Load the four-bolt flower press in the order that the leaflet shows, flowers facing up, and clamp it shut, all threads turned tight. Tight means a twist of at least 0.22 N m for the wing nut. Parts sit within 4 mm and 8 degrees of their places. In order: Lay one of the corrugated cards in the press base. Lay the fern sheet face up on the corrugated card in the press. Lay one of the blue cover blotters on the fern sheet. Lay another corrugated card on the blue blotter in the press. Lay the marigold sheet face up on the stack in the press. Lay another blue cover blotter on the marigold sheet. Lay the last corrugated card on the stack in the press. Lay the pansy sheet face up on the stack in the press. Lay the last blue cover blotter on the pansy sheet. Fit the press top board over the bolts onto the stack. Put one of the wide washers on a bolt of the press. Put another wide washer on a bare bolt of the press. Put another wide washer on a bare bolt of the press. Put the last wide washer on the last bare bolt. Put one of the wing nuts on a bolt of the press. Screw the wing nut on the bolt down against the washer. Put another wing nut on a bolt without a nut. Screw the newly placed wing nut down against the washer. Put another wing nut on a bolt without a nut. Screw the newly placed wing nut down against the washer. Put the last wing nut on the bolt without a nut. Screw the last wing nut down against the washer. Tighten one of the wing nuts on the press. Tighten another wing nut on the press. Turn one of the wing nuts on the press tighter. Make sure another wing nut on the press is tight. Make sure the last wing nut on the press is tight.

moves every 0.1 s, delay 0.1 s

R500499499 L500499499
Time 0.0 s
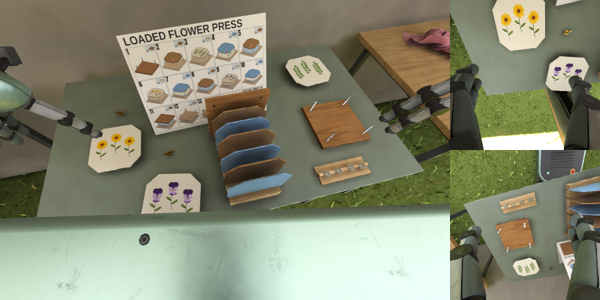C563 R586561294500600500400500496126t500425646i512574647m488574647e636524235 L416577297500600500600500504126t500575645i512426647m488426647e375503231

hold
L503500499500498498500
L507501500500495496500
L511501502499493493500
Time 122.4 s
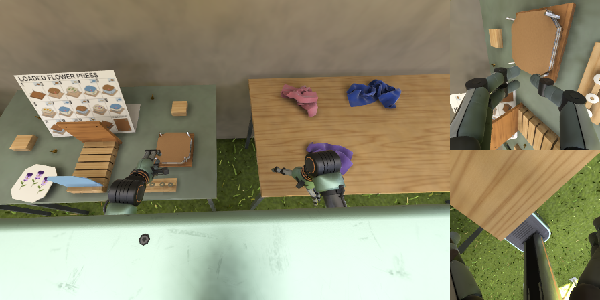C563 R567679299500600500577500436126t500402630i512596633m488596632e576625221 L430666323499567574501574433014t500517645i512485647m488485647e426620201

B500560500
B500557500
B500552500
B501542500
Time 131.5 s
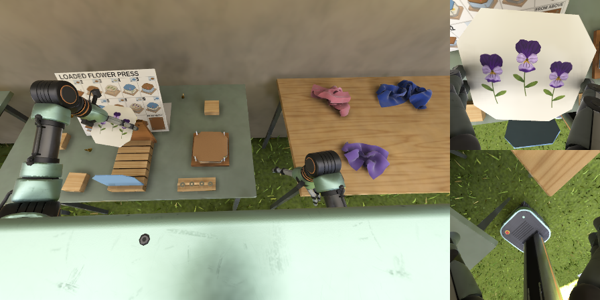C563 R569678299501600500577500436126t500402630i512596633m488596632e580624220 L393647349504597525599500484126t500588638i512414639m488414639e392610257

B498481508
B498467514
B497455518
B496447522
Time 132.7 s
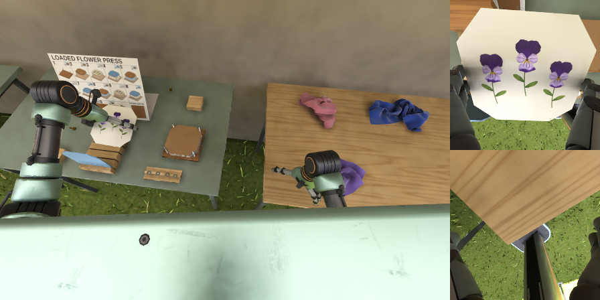C563 R568679299500600500577500436126t500402630i512596633m488596632e578624220 L392646349504597525599500484126t500588638i512414639m488414639e390610257

hold
hold
hold
hold
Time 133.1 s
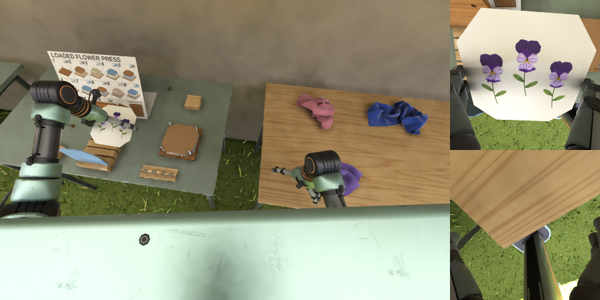C563 R569679299500600500577500436126t500402630i512596633m488596632e579625220 L392647349504597525599500484126t500588638i512414639m488414639e391610257

hold
hold
hold
hold
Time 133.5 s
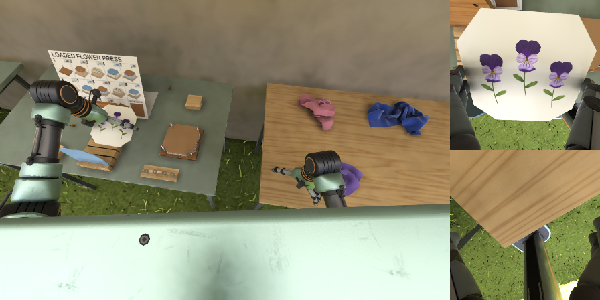C563 R569679299501600500577500436126t500402630i512596633m488596632e580624220 L393647349504597525599500484126t500588638i512414639m488414639e392610257

hold
hold
L519508512
L538517525
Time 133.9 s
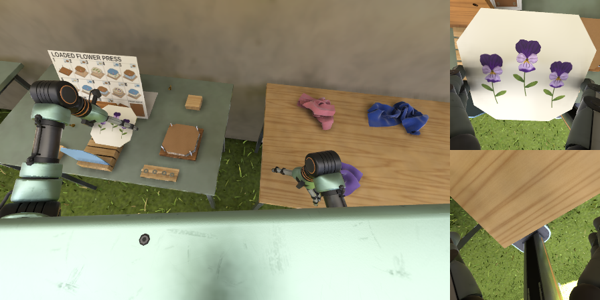C563 R569678299501600500577500436126t500402630i512596633m488596632e580624220 L393647349504597525599500484126t500588638i512414639m488414639e392610257

L547521531
L546521531
L546521530
L543520529
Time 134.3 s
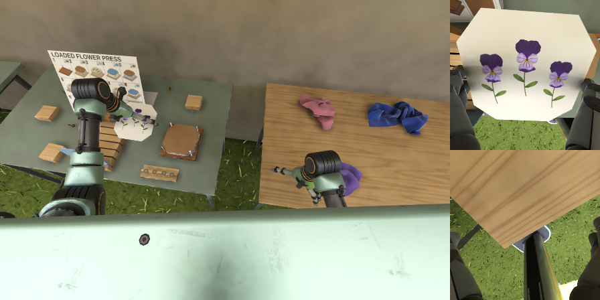C563 R569679299501600500577500436126t500402630i512596633m488596632e580624220 L410656361504597525599500484126t500588638i512414639m488414639e413617269

L543520529
L543521529501499500500
L544521529
L543520529
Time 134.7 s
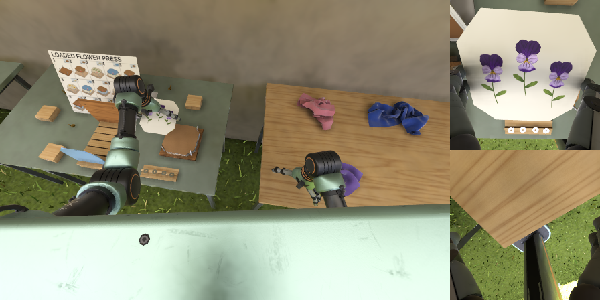C563 R569678299501600500577500436126t500402630i512596633m488596632e580624220 L429666375504597525599500484126t500588638i512414639m488414639e432616281

L538517525
L532515521501500500500
L526513518
L514507510
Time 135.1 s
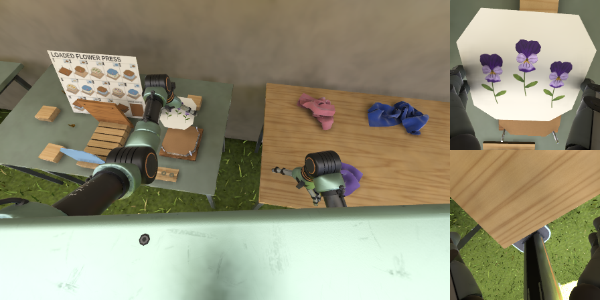C563 R569679299501600500577500436126t500402630i512596633m488596632e580624220 L446674386504597525599500484126t500588638i512414639m488414639e443607293

L505501502
hold
hold
hold
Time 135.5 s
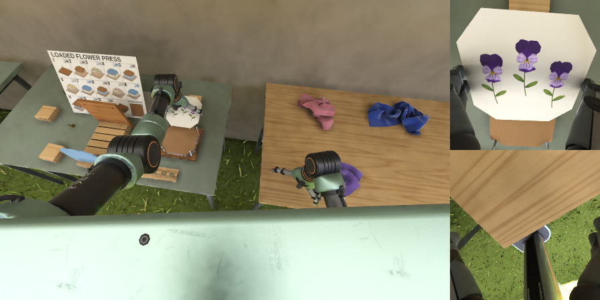C563 R569679299500600500577500436126t500402630i512596633m488596632e580624219 L450676389504597525599500484126t500588638i512414639m488414639e445602296

hold
L498499499
hold
L499498498
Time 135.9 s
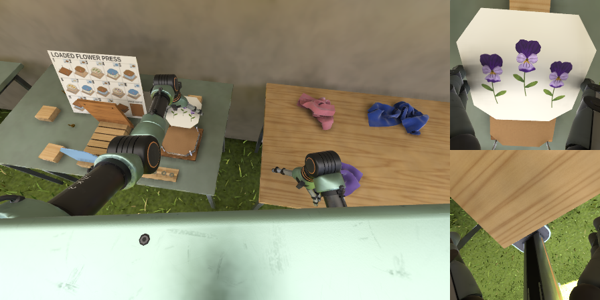C563 R569679299501600500577500436126t500402630i512596633m488596632e580624220 L450676389504597525599500484126t500588638i512414639m488414639e445603296

hold
hold
L499499496
L497502482499500500500
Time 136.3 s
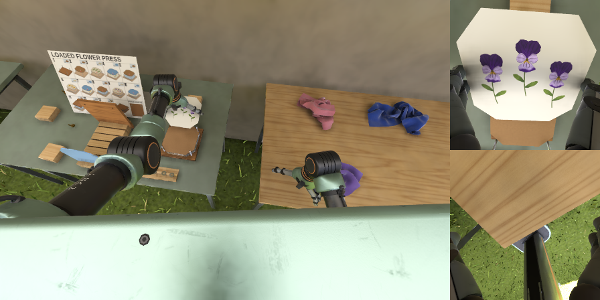C563 R569678299501600500577500436126t500402630i512596633m488596632e580624220 L450676389504597525599500484126t500588638i512414639m488414639e445603296

L495506466
L493507458498500500500
L493506458498500500500
L494508462498500500500
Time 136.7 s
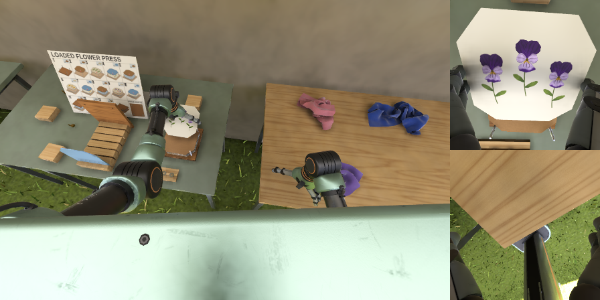C563 R569678299500600500577500436126t500402630i512596633m488596632e580624220 L447679375504597523599500484126t500588638i512414639m488414639e445614284

L495510468
L496511477
L497511482
L498509487
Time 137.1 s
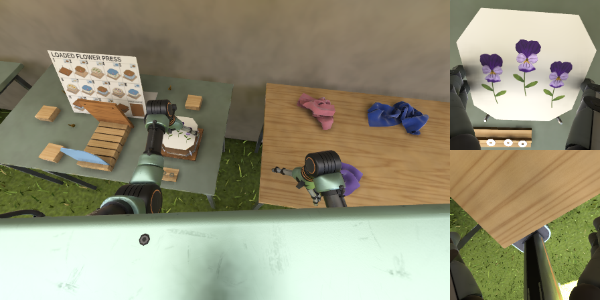C563 R569679299501600500577500436126t500402630i512596633m488596632e580624220 L446683363504597522599500484126t500588638i512414639m488414639e444622271

L498507490499500500500
L499509495495500501500
L500512500490500502500
L500514501487500502500
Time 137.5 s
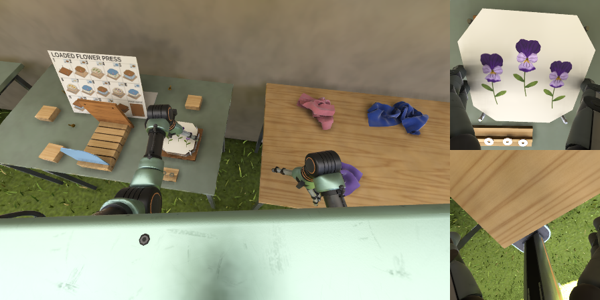C563 R569678299501600500577500436126t500402630i512596633m488596632e580624220 L445688360503599517599500484126t500588638i512414639m488414639e444623270

L500512501486500502500
L500506500491500501500
hold
hold
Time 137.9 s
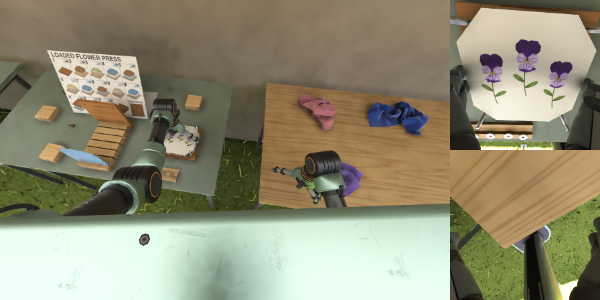C563 R569679299501600500577500436126t500402630i512596633m488596632e580624219 L445692360501600501599499484126t500588638i512414639m488414639e444616281

hold
hold
hold
L500500500
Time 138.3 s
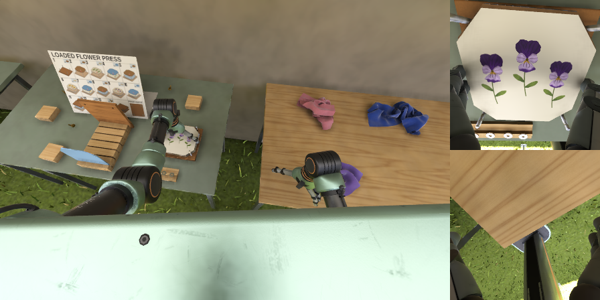C563 R569678299501600500577500436126t500402630i512596633m488596632e580624220 L445692360501600501599499484126t500587638i512414639m488414639e444616282

L500500500
hold
hold
Lt500495503i500505502m500504502
Lt500501500i500500501m500500501
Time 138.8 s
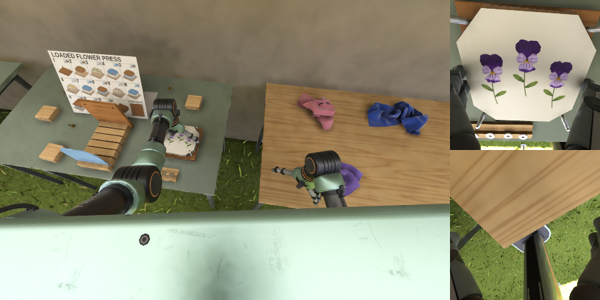C563 R569679299501600500577500436126t500402630i512596633m488596632e580624220 L445692360501600501599499484126t500588638i512414639m488414639e444616282

Lt500501499i500498499m500498499
Lt500502498i500497498m500498498
Lt500503497i500497497m500497497
Lt500508493i500492494m500492494
Lm500492495
hold
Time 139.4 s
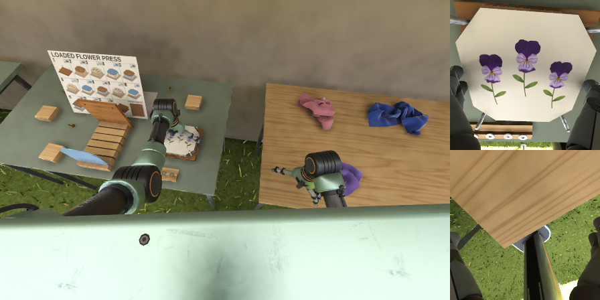C563 R569678299500600500577500436126t500402630i512596633m488596632e580624220 L445693360501600501599499484126t500592634i512409636m488409636e444616282

hold
hold
L500489499
L500472499
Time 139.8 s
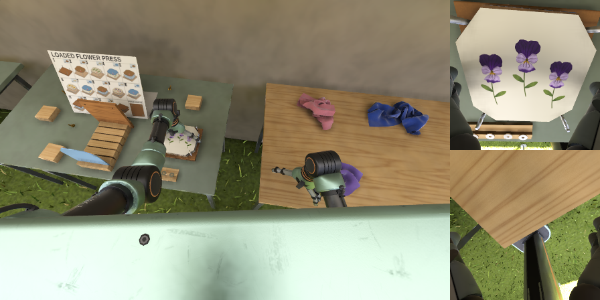C563 R569678299501600500577500436126t500402630i512596633m488596632e580624220 L445693360501600501599499484126t500597630i512405633m488404633e444616282

L500460499
L500455499
L500467498
L499484499
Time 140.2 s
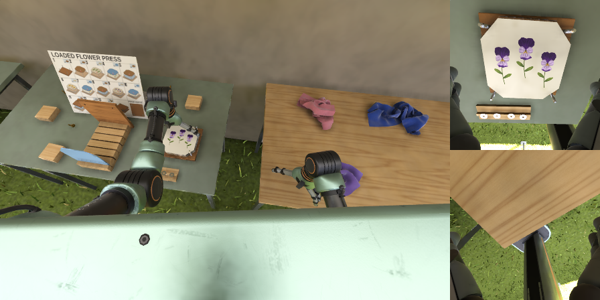C563 R569678299501600500577500436126t500402630i512596633m488596632e580624220 L445676360501600502599499484126t500597630i512405633m488403633e445617279

hold
L499499500
hold
Lt500495505i500503503m500503503
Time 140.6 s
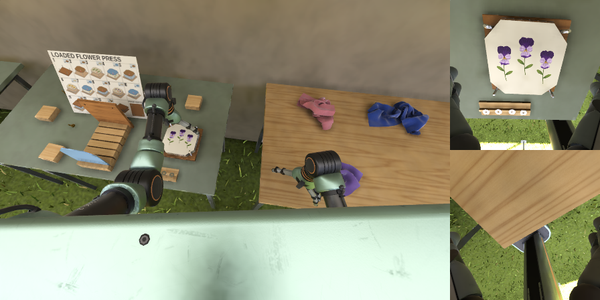C563 R569679299501600500577500436126t500402630i512596633m488596632e580624220 L445674360501600501599499484126t500597630i512405633m488403633e445617279

Lt500491507i500508505m500508505
Lt500491507
Lt500491507i500508505m500508505
Lt500491506i500508504m500508504
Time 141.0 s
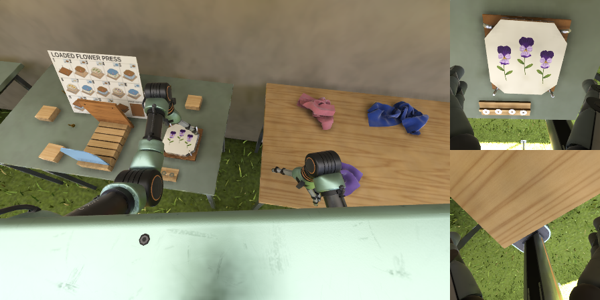C563 R569678299501600500577500436126t500402630i512596633m488596632e580624220 L445674360501600501599499484126t500589636i512412637m488410637e445617280

Lt500490506i500508504m500508504
L500499499t500490506i500508504m500508504
Lt500490505i500508504m500508504
Lt500490505i500508504m500508504
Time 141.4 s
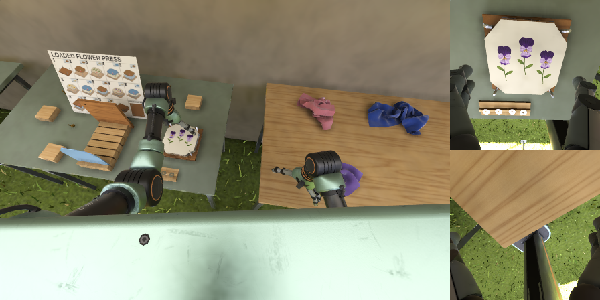C563 R569679299501600500577500436126t500402630i512596633m488596632e580624220 L445674360501600501599499484126t500578644i512421642m488419642e445617280

Lt500490504i500508503m500508503
Lt500490504i500509503m500508503
Lt500489504i500509503m500509503
Lt500489503i500509502m500509502
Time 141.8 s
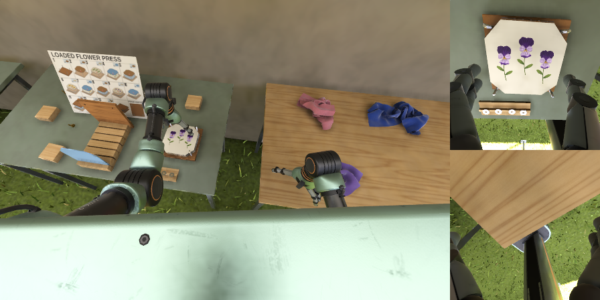C563 R569679299501600500577500436126t500402630i512596633m488596632e580624220 L445674360501600501599499484119t500566649i512431646m488429646e445617280

L487496495500506500500t500504496i500508500m500509501
L465491488500516500500t500502494i500510499m500511499
L448487482500523501500t500502495i500509499m500510499
L443486480500526501500t500494498i500511500m500510500
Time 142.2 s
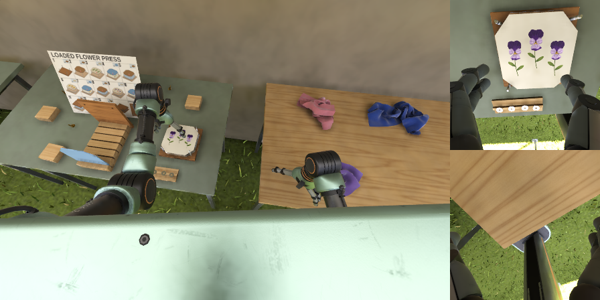C563 R569679299500600500577500436126t500402630i512596633m488596632e579624220 L435671357501600501595500469104t500563647i512442647m488441647e440618278

L444486481500526500500t500491499i500512500m500512500
L446486481500526500500t500490500i500512500m500512500
L446486481500526500500t500491500i500511500m500512500
L446487482500525500500t500492500i500512500m500512500
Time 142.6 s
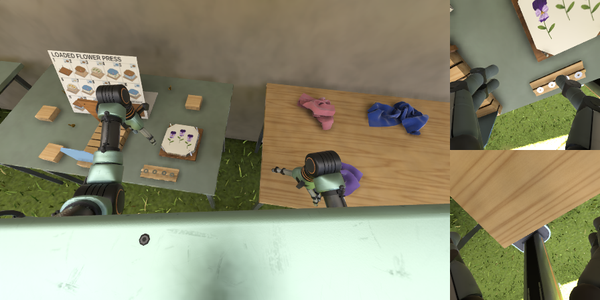C563 R569678299501600500577500436126t500402630i512596633m488596632e580624220 L414666350500600501579500438084t500555646i512454647m488453647e421620271

L445486481499526501500t500492500i500512500m500512500
L445486481499526501500t500492500i500512500m500512500
L446486481500526500500t500491500i500512500m500512500
L445486481500526500500t500491500i500512500m500512500
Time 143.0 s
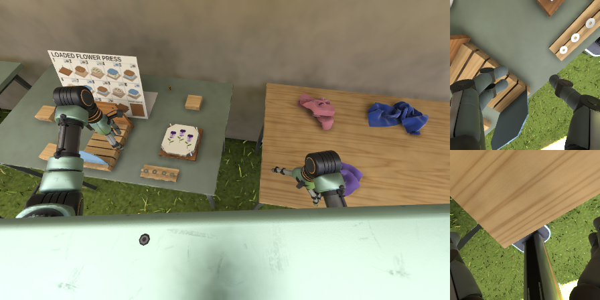C563 R569678299501600500577500436126t500402630i512596633m488596632e580624220 L388660341500600500545500411058t500544646i512469647m488468647e401614263

L446486481500526500500t500488500i500512500m500512500
L446486481500526500500t500488500i500507500m500511500
L447486481500526501500t500488500i500506500m500505500
L447486481500526501500t500487500i500504500m500505500
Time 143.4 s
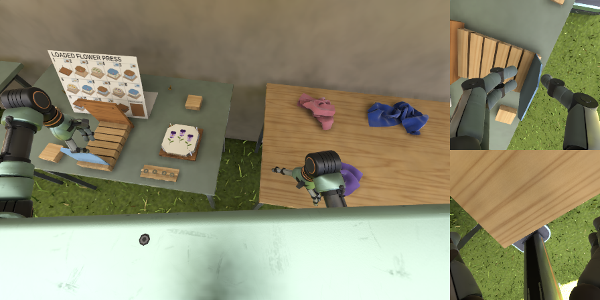C563 R569678299501600500577500436126t500402630i512596633m488596632e580624220 L364654333501600500508500400032t500531646i512481647m488482647e384602256

L457488485500520500500t500487500
L481494493500509500500t500497499i500504499m500504499
Lt500497500i500501500m500501500
Lt500497499i500502499m500502499
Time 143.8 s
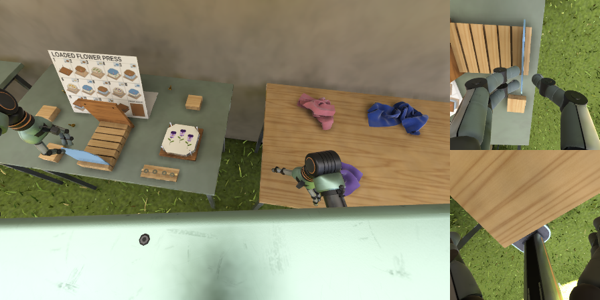C563 R569678299501600500577500436126t500402630i512596633m488596632e581624220 L350651328501600500485500401017t500519646i512485647m488485647e376593253

Lt500492498i500504499m500504499
Lt500499500i500501500m500501500
Lt500500501i500499501m500498501
L502498498m500497501
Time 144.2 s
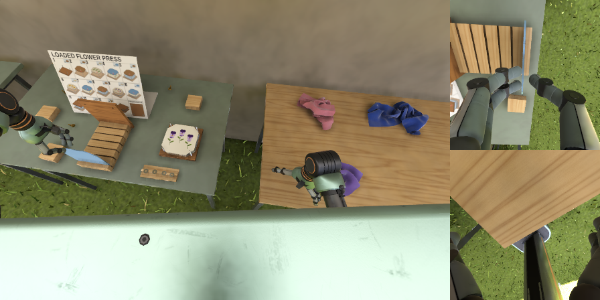C563 R569678299501600500577500436126t500402630i512596633m488596632e580624220 L350651328500600500485500401011t500515645i512487646m488488646e376593253

L502498498i500498500
hold
hold
L501510501
L501521502
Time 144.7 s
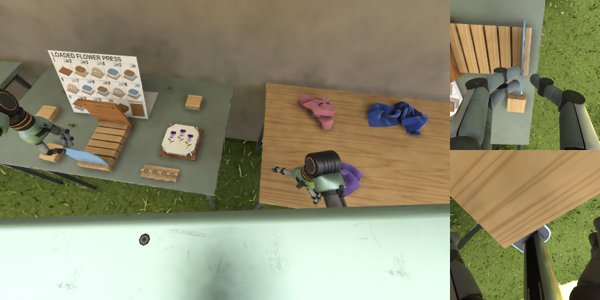C563 R569678299501600500577500436126t500402630i512596633m488596632e580624220 L350651328500600500485500401014t500516646i512485646m488485647e376593253

L501524502
L501519500
L501511499
hold
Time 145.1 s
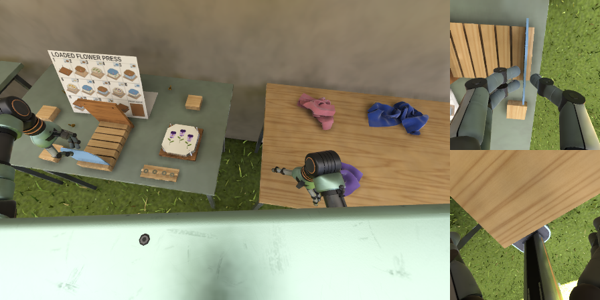C563 R569678299501600500577500436126t500402630i512596633m488596632e580624220 L350659329500600500485500401014t500516646i512485646m488485647e380598255

L501499499
hold
hold
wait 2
L501498500
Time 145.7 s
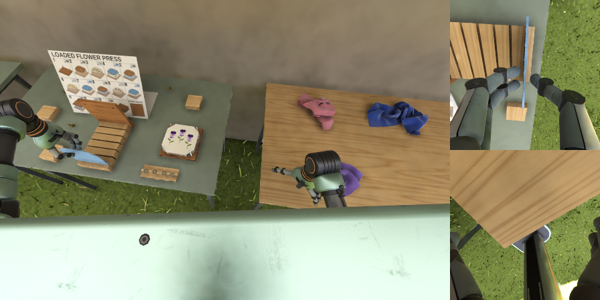C563 R569678299501600500577500436126t500402630i512596633m488596632e580624220 L350662329500600500485500401014t500516646i512485646m488485647e380598255

hold
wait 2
Lt500494500i500504500m500505500
hold
Lt500494500i500505500m500506500
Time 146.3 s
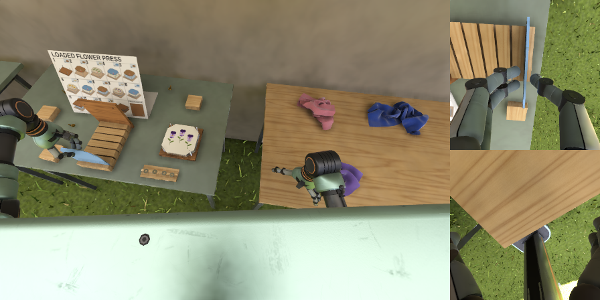C563 R569678299501600500577500436126t500402630i512596633m488596632e580624220 L350661329500600500485500401012t500515646i512486646m488486647e380598256

Lt500494500i500505500m500506500
Lt500494500i500505500m500506500
Lt500499499i500505500m500501499
Lt500496498i500502499m500503498
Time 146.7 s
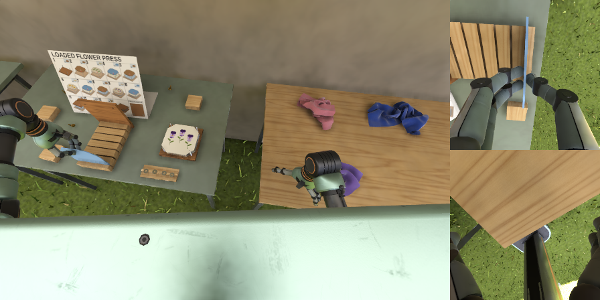C563 R569678299501600500577500436126t500402630i512596633m488596632e580624220 L350661329500600500485500401000t500509646i512491647m488492648e380598256

Lt500490495i500505497m500508496
Lt500485493i500508496m500512496
Lt500484492i500511495m500513495
hold
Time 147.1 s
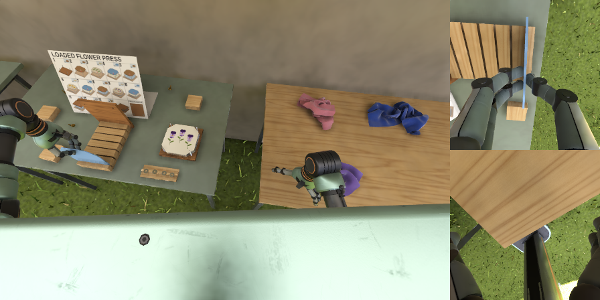C563 R569678299501600500577500436126t500402630i512596633m488596632e580624220 L350661329500600500485500401000t500507645i512492646m488492647e380598256

hold
L501480498
L503462498
L514458496499500495500
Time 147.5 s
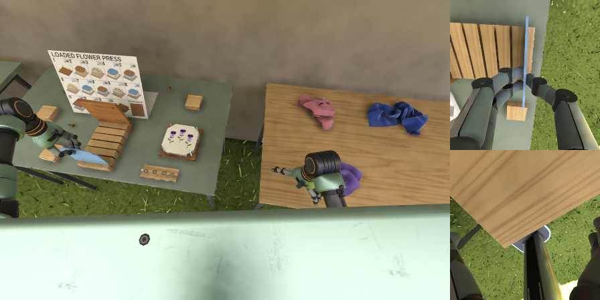C563 R569678299501600500577500436126t500402630i512596633m488596632e580624220 L350659329500600500485500401000t500507645i512492646m488493647e379597255

L529465494498500489500
L543473493497501484500
L554481492497501480500
L558487494500500481500
